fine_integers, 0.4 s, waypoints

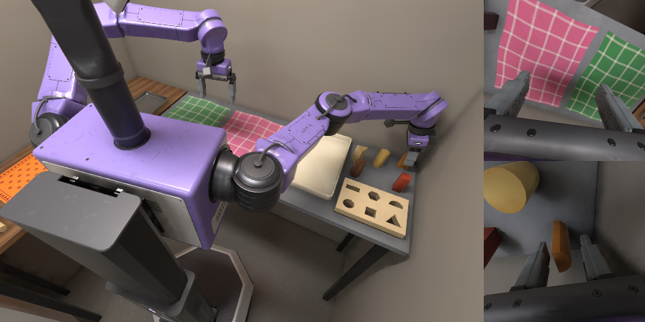R 503 -695 51, -2 -20 -98, 99 -12 0, 45. L 424 -18 233, 0 0 -100, 0 100 0, 94. Base. Camera -206 -308 693, 62 21 -76, 30 -95 -2
50296,-69477,5061,22388,19912,-2273,4522,42389,-1809,23262,-18,31410,0,9400,0,0,0

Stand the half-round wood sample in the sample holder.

50296,-69477,5061,22326,19940,-2246,0,42322,-1849,23278,-14,31400,0,9400,-2,0,-10
